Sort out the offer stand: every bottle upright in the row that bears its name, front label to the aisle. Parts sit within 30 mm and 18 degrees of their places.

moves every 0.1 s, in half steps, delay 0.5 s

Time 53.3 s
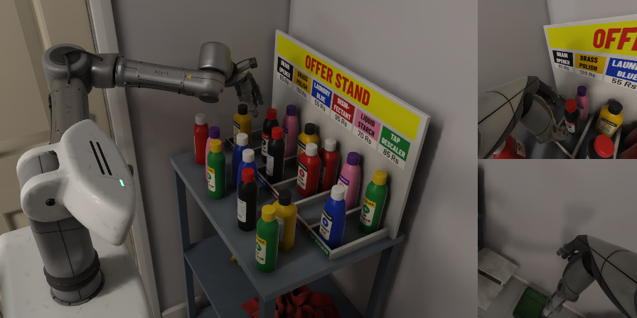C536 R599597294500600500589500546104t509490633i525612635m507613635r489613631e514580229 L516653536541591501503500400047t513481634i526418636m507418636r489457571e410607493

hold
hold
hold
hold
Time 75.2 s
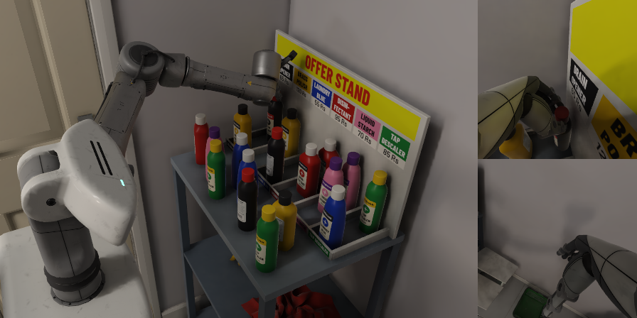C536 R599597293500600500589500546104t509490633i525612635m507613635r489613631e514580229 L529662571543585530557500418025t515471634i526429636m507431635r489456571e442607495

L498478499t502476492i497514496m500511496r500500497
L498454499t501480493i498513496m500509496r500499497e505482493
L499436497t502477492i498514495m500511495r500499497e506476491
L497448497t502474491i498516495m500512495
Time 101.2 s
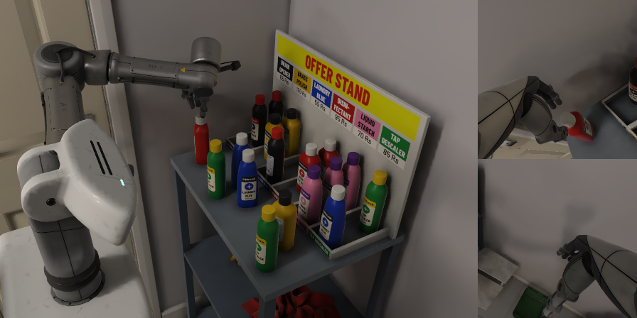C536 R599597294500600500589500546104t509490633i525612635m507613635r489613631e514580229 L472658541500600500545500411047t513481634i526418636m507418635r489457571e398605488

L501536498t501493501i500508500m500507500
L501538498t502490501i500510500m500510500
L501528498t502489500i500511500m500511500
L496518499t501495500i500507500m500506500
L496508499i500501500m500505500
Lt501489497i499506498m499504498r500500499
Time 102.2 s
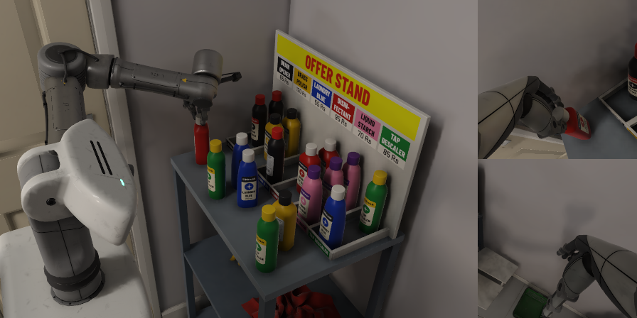C536 R599597294500600500589500546104t509490633i525612635m507613635r489613631e514580229 L472666541500600500545500411025t515471635i526429636m507430636r489457571e399606489

L496498499t503472489r500500497
L498490499t502472489r500500497
L498476499t502472490m499513495r500499497
L498452499t502473490i497517494r500499497
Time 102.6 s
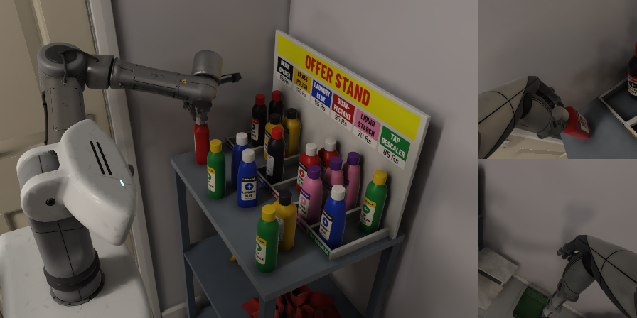C536 R599597294500600500589500546104t509490633i525612635m507613635r489613631e514580229 L472666541500600500545500411022t515469634i526430636m506431635r489457569e399606489

L499438497501500498500t502473490m499512495r500499497
L500452496t502474491i498516495
Lt502475491m500511495r500499498
Lt501475491
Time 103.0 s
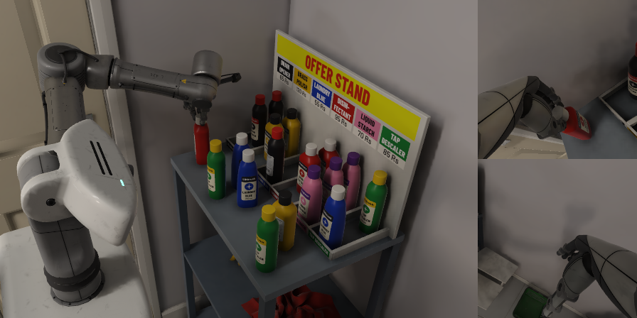C536 R599597294500600500589500546104t509490633i525612635m507613635r489613631e514580229 L472666541499600500545500411022t515468634i526430636m507431635r489457565e399606489

Lt501476492m500510496r500498499
L498496499t501476492i497515495
Lt501476492
L503488493500506500500t501477492
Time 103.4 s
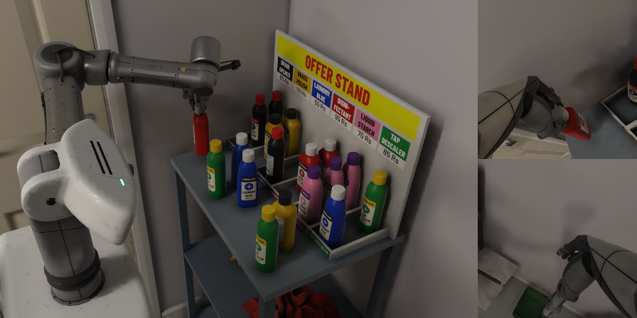C536 R599597294500600500589500546104t509490633i525612635m507613635r489613631e514580229 L472656541500600500545500411022t515469634i526430636m506432635r489455562e398605488

L510478487502514501500t501477492
L522462478502530501500t501477492
L533442470500548500500t501476492
L541428462500560500500t501475492i497516495
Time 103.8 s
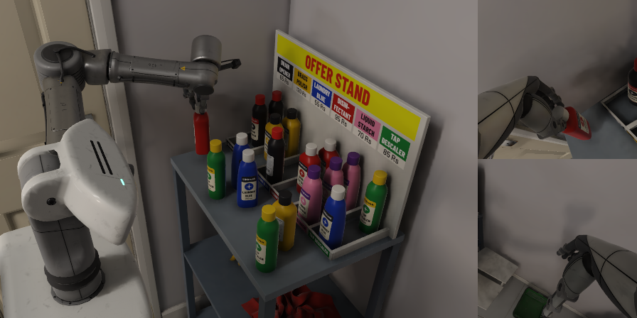C536 R599597294500600500589500546104t509490633i525612635m507613635r489613631e514580229 L472657541500600500545500411022t515469634i527430636m506432635r489453560e398605488

L544422459501564498500t501475492
L546420460501566498500t501475492
L548418461498568499500t501475492
L549420459498568499500t501476492
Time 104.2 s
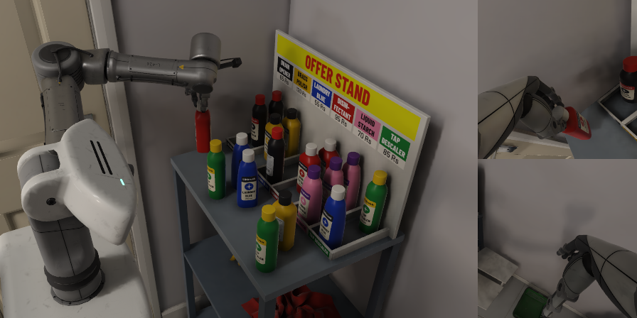C536 R599597294500600500589500546104t509490633i525612635m507613635r489613631e514580229 L476651538500600501530501405022t515469634i527430636m506432635r489453560e397605487

L549422457501568498500t501476492
L551428454501568498500t501477492i497515495
L557440449498568499500t500477492m501509496e523476501
L563456444498570499500t500477492e530472501
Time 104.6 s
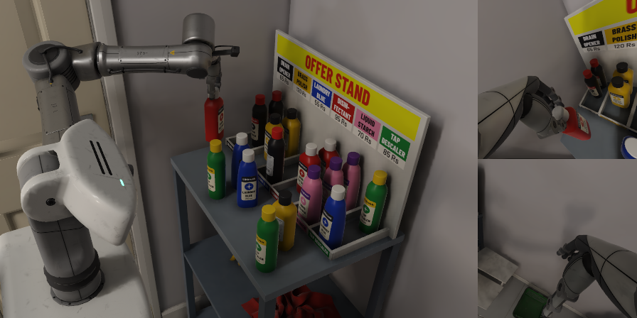C536 R599597294500600500589500546104t509490633i525612635m507613635r489613631e514579229 L486636530500600501483501401022t515469634i527430636m506432635r489453560e395603486

L569474435499568497500t500476492
L570496433499568497500t501476492
L569514435498568499500t501476492i496515495
L564536442498568499500t501476492
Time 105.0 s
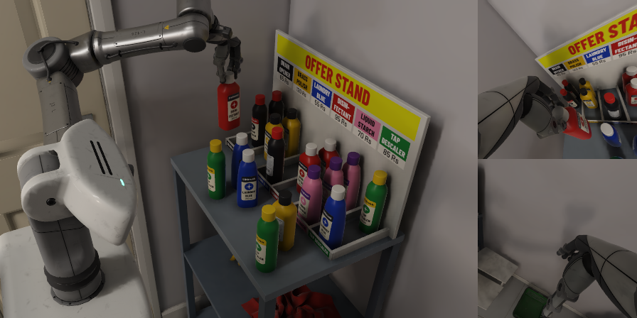C536 R599597294500600500589500546104t509490633i525612635m507613635r489613631e514579229 L497621521500600501438501422022t515469634i527430636m506432635r489453560e398600486

L557558449498566499500t501476492
L552576461498566499500t501475492
L549588468498566499500t501475491m499510496e554500511
L550592477498564499500t501475491i498516495
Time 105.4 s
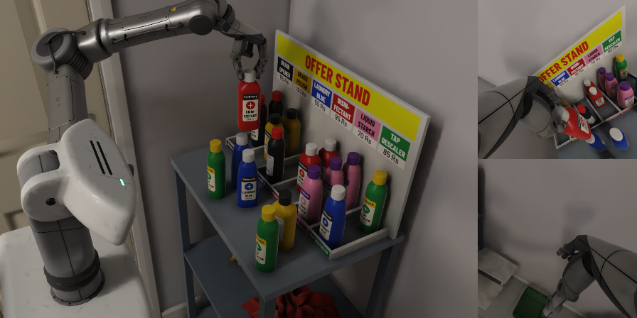C536 R600597294500600500589500546104t509490633i525612635m507613635r489613631e514579229 L511617508500600501408501462022t515469634i527430636m507432635r489453560e406596487

L550592483498564499500t501475491
L548594489498560499500t501474491
L543594494498554499500t501475491
L532582496498542499500t500475492e571528511
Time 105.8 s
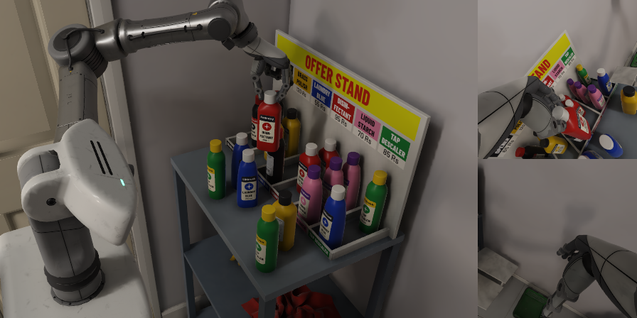C536 R599597294500600500589500546104t509490633i525612635m507613635r489613631e514580229 L524630499500600501401500510022t515469634i526430636m507432635r489453560e415595489

L515566495501526498500t500475492e546522508
L503546497501512498500t500476491e524516505
L497530497t500476492
L496516499t500476492
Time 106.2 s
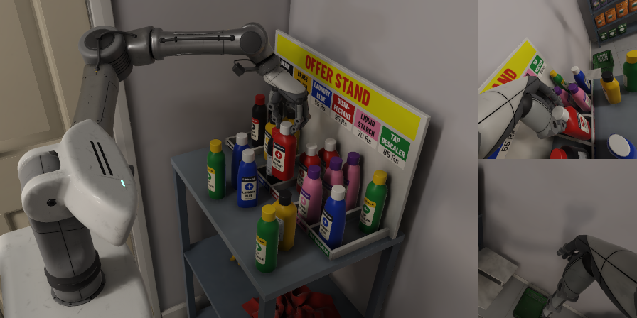C536 R600597294500600500589500546104t509490633i525612635m507613635r489613631e514580229 L534651496500600500415500553022t515469634i527430636m507432635r489453560e432600493

L498506499500500500500t500476492
Lt500476492
Lt500476492
Lt500476492
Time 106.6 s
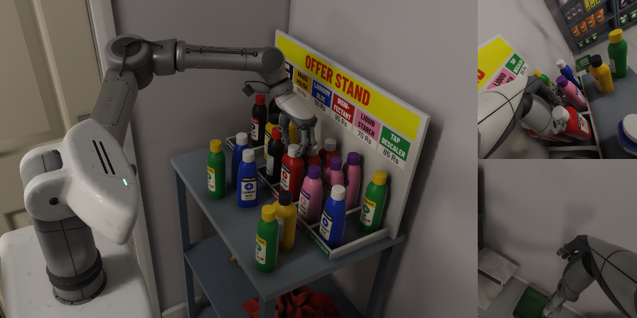C536 R600597294500600500589500546104t509490633i525612635m507613635r489613631e514580229 L538664495501600499425501567022t515469634i527430636m507432635r489453560e437603494

Lt500488497i498508498m500505499
Lt500499500i500501500m500501500
L498494499t500501500i500499500m500499500
hold
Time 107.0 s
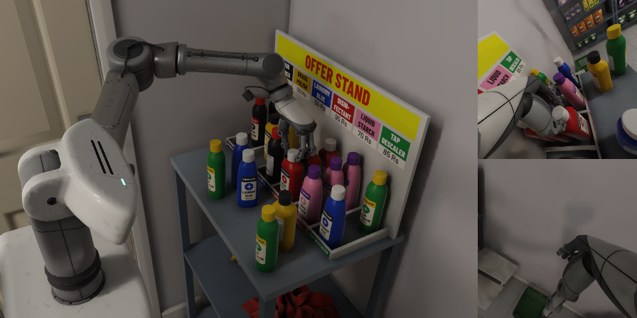C536 R600597294500600500589500546104t509490633i525612635m507613635r489613631e514580229 L538666495501600499426501567022t515469634i527430636m507432635r489453560e438604494

L498492499t500500499i500499499m500499499
L496486499i500499500m500499500
L497472492503502499500t499504500i500495500m500495500
L499456480506504496500t499507500i499491499m500492500r500502505
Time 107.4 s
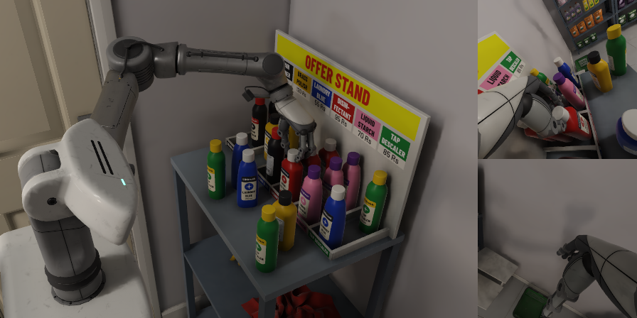C536 R599597294500600500589500546104t509490633i525612635m507613635r489613631e514580229 L538666495501600499425501567024t515471634i527429636m507431636r489453560e437604494

L504446457510510491500t498510500i499490499m500489500r500503507
L512444427517516483500t499506500i499494500r500503507e491472490
L521456405520522478500r500501506e491474490
L526474392521524474500r500500504e497482492
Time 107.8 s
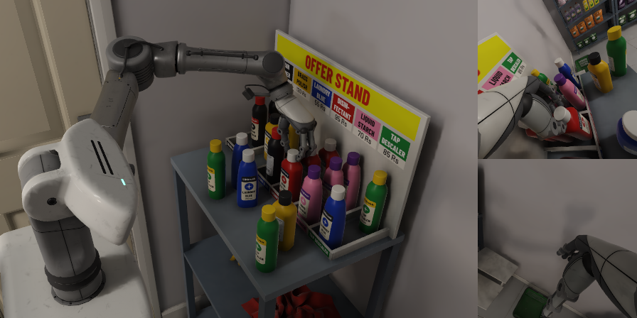C536 R600597294500600500589500546104t509490633i525612635m507613635r489613631e514580229 L538664495501600499425501567027t515471634i527427636m507430635r489453560e437603494

L529492391520524471500i500501500e504490495
L530502393521524470500e512492496
L530510402518522471500r500500501e520496497
L530518415515520474500e529500498
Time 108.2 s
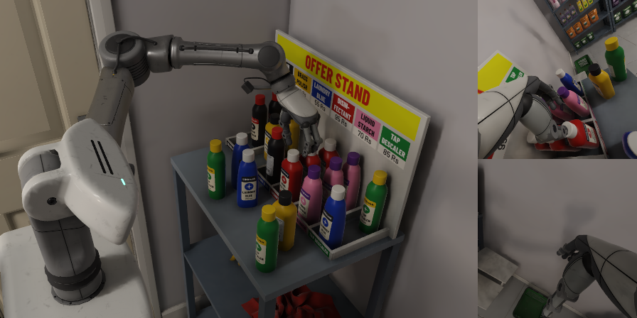C536 R599597294500600500589500546104t509490633i525612635m507613635r489613631e514580229 L541653484510599509432501573046t514480634i526417635m507418635r489457568e434598492

L526522435511516478500e528504500
L519520458509512484500e523504501
L511516478506506490500
hold
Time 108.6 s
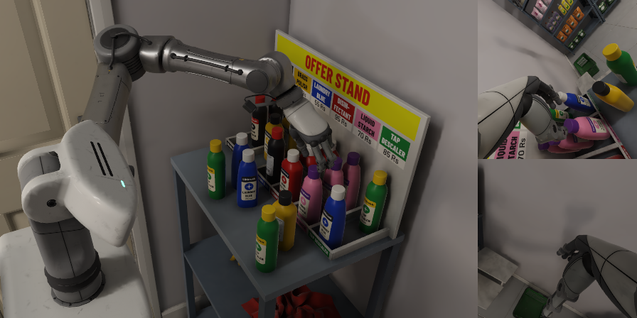C536 R600597293500600500589500546104t509490633i525612635m507613635r489613631e514580229 L548652462532593520446500584047t513481634i526418636m507418635r489456571e436596491

hold
L497498501498500499500
hold
hold
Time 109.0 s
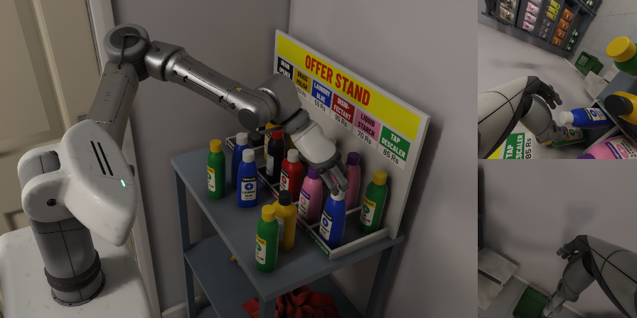C536 R600597293500600500589500546104t509490633i525612635m507613635r489613631e514580229 L554656450546585524455500589047t513481634i526418636m507418635r489456571e440596491

L513514510t501497500i500504500m500503500
L528530516t501493500i500508500m500507500
L523534511t502490500i500510500m500510500
L507526503t502489500i500511500m500511500
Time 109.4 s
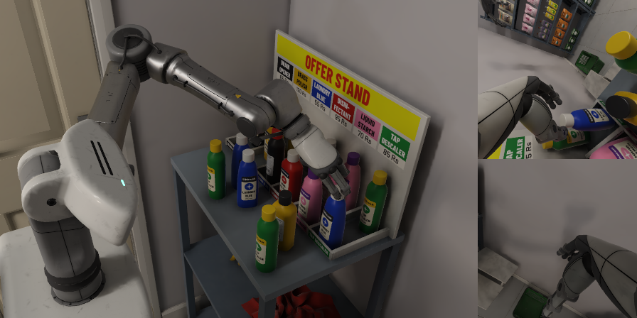C536 R600597293500600500589500546104t509490633i525612635m507613635r489613631e514580229 L554656450547585524455500589047t513481634i526418636m507418635r489456571e440596491

L497514501t502491500i499506500m500505500
L496506500t499503500i499501500m500505500
Lt500495499i499504499m500503499
L498504499t501483495i499510497m500508497r500500497
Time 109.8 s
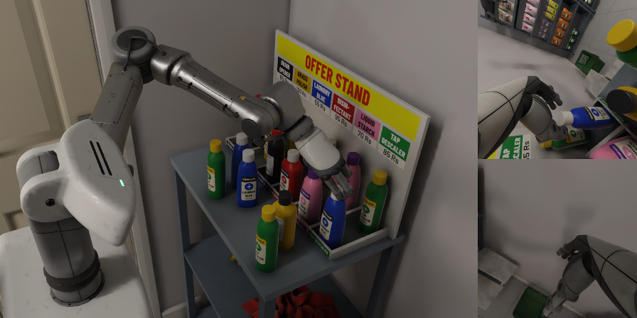C536 R600597293500600500589500546104t509490633i525612635m507613635r489613631e514580229 L558660452547585524455500589037t514476634i526423636m507422635r489456571e445598491

Lt503471491i498514496m499511495
Lt503470489i498515495m499512494r500500497
Lt503470489i498516495m499513494r500500497
L496498500t503471490r500500497
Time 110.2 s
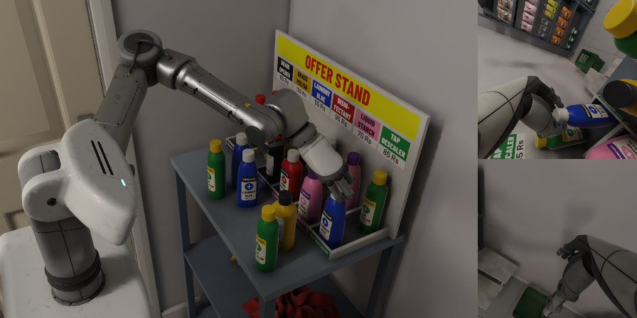C536 R599597293500600500589500546104t509490633i525612635m507613635r489613631e514580229 L559663452547585524455500589027t515473635i525429636m507430636r489456571e445599492

L496490499t503471490r500500497
L498478499t503471490r500499497
L498454499t502471490r500499497
L496438499t502471490m500513495r500499497e495478491
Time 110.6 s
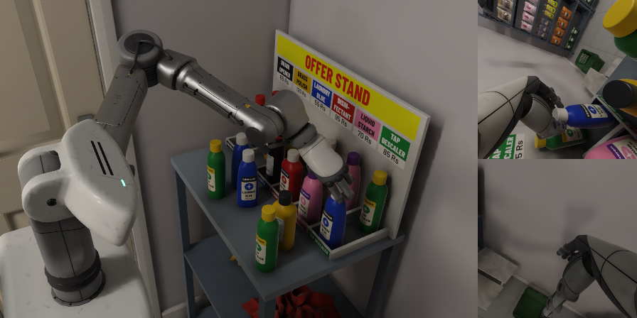C536 R600597293500600500589500546104t509490633i525612635m507613635r489613631e514580229 L559663452547585524455500589023t515470634i526431635m506431635r489456568e445599492

L496452499t502471490r500499497e499480491
L496478499t502471490
Lt502471490r500499499
Lt502472490r500499499
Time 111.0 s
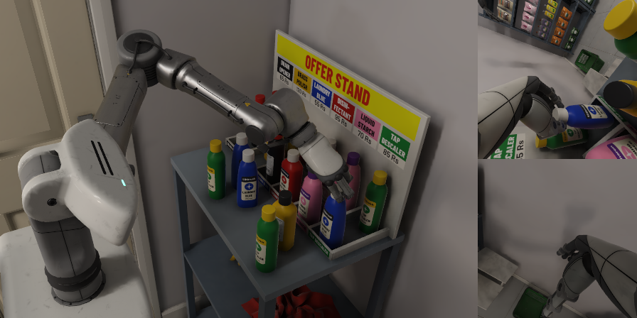C536 R600597294500600500589500546104t509490633i525612635m507613635r489613631e514580229 L559661452547585524455500589023t515470634i526431636m506431635r489456564e444598491

Lt502472490
Lt502472490i497515495
L496498500t502472490
Lt502472490
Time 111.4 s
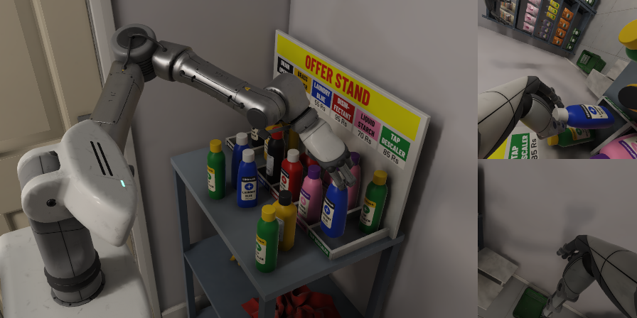C536 R599597293500600500589500546104t509490633i525612635m507613635r489613631e514580229 L559653452547585524455500589023t515470634i526431636m507431635r489455561e443596490

Lt502472490
Lt502472490
Lt502472490
Lt502472490
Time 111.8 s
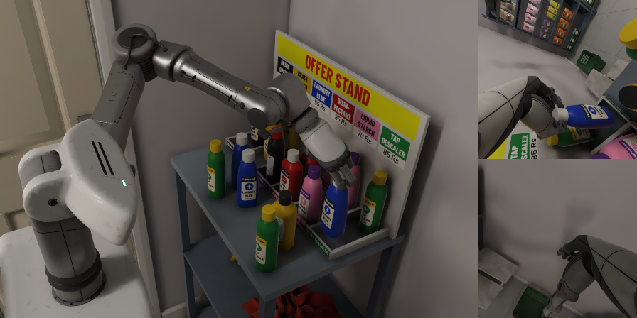C536 R600597293500600500589500546104t509490633i525612635m507613635r489613631e514580229 L559653452547585524455500589023t515470634i526431636m507431635r489454560e443596490

L500484504499500502500t502472490
L508464512498500506500t502472490
L512432518498500506500t502472490
L512400524t501472490
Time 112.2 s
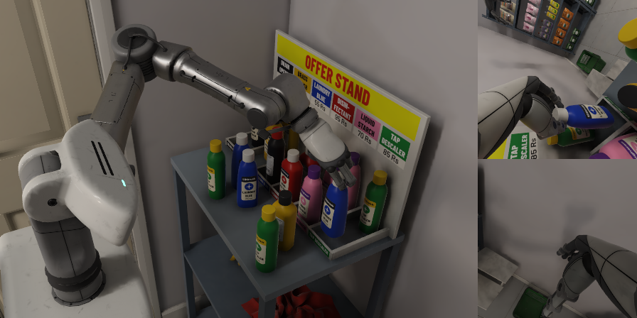C536 R600597294500600500589500546104t509490633i525612635m507613635r489613631e514580229 L559654452547585524455500589023t515470634i526431636m507431635r489454560e443596490

L507378531t501472490e506472485
L502372539500498500500t501472490e506470485
L496382554t501472490e504478489
L489404577t501472490e502488494
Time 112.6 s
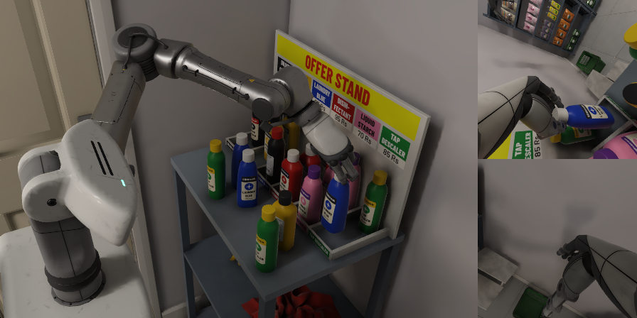C536 R600597294500600500589500546104t509490633i525612635m507613635r489613631e514580229 L560647454545586523455500589023t515470634i526431636m507431635r489454560e444594490

L479438601t501472490e497500501
L474468619500498500500t501472490e493512506
L469492627t501472490e496518509
L467502631t501472490e501520509
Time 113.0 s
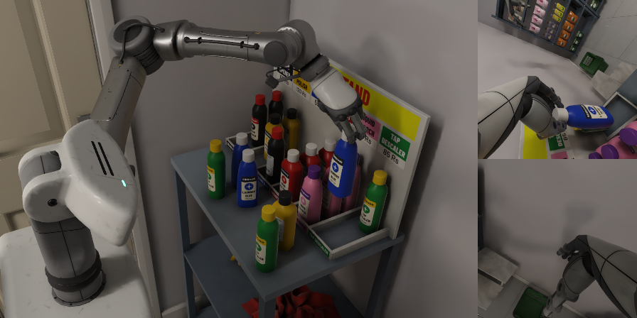C536 R600597293500600500589500546104t509490633i525612635m507613635r489613631e514580229 L562622463545587522454501589023t515470634i526431636m507431635r489454560e445589487

L468512629t501472490e509522510
L471524626502498501500t501472490e519522507
L478548614t501472490
L486576594t501472490
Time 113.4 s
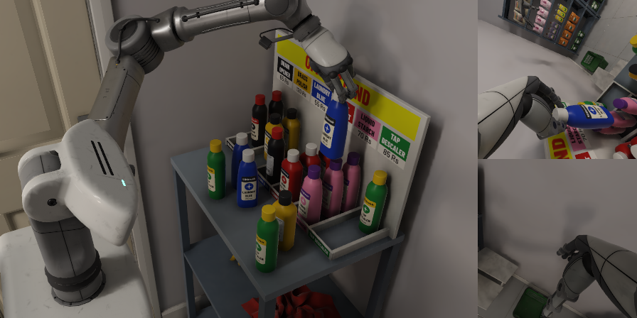C536 R600597294500600500589500546104t509490633i525612635m507613635r489613631e514580229 L557614487545587522454501589023t515470634i526431636m507431635r489454560e443591488

L494600573502498501500t501472490
L498616553t501472490e513548516
L500620539t501472490e509546514
L499614525t500472490e507546514
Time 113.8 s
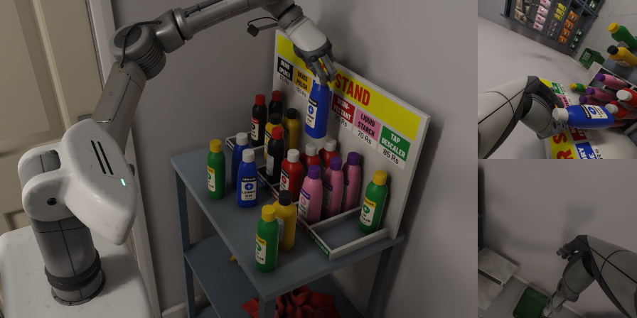C536 R599597294500600500589500546104t509490633i525612635m507613635r489613631e514580229 L551619513545587522454501589023t515470634i526431636m507431635r489454560e445596490

L498598516t500472490e506542511
L499576508t500472490e506532507
L499552502t500472490e507524505
L497532497t500472490e506514502
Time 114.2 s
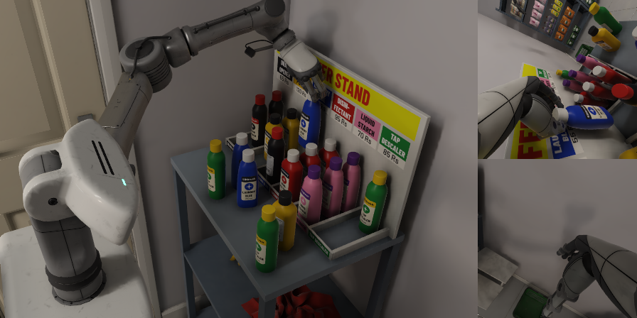C536 R600597294500600500589500546104t509490633i525612635m507613635r489613631e514580229 L551643526544587522453501588023t515470634i526431636m507431635r489454560e447606494

L497514497t500472490
L497502497t500472490
Lt500472490
Lt500472490
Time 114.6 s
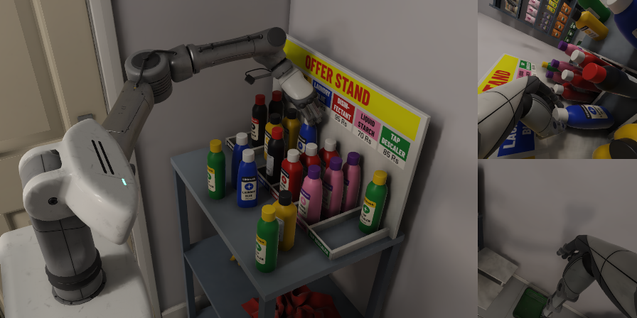C536 R600597294500600500589500546104t509490633i525612635m507613635r489613631e514580229 L552661529544587523453501588023t515470634i526431636m507431635r489454560e447613496

Lt500472490
L498500499t500485496i499508498m500507498
Lt500499500i500501500m500501500
L497498497t500501500i500499500m500499500
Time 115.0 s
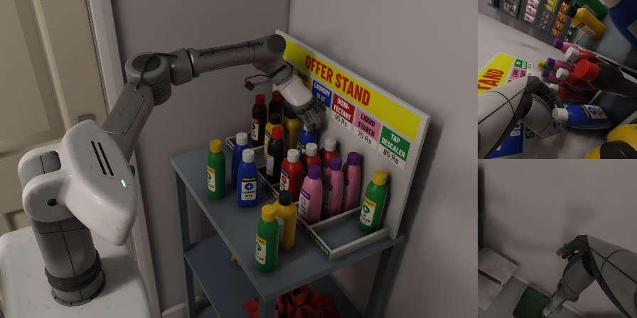C536 R599597294500600500589500546104t509490633i525612635m507613635r489613631e514580229 L551663529544587523453500588023t515470634i526431636m507431635r489454560e447614496

hold
L496496499t500499500i500499500m500499500
L494490498t500500499i500498500m500499500
L483476489499500504500t499503500i500495500m500494500r500500501
L467462480494500510500t499507500i500491500m500491500r500502505
L450456469487500523500t499509500i500490500m500490500r500501506
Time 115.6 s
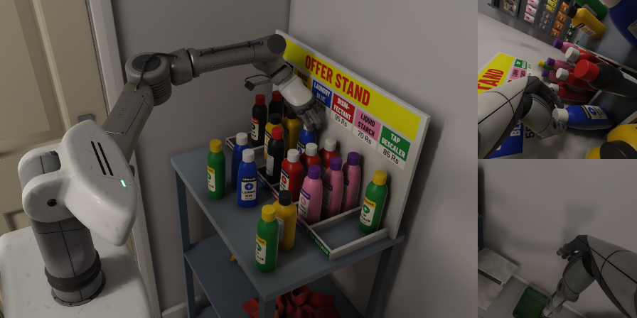C536 R599597294500600500589500546104t509490633i525612635m507613635r489613631e514580229 L551663529544587523453500588027t515473634i526430636m507430636r489454560e447614496

L435460459479500537500t499506500r500501506
L432470455476500544500t500502500r500501506e514472491
L434482461477502547500
L447490470480502539500r500501503
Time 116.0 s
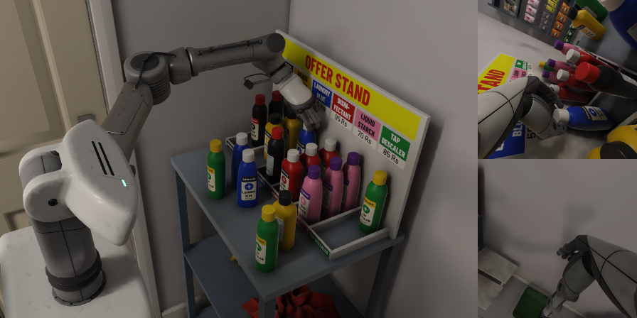C536 R600597294500600500589500546104t509490633i525612635m507613635r489613631e514580229 L549660528542588522453500588032t514474634i526426636m507426636r489454561e444611495

L460496482484500528500
L476498490491500518500r500500501
hold
hold
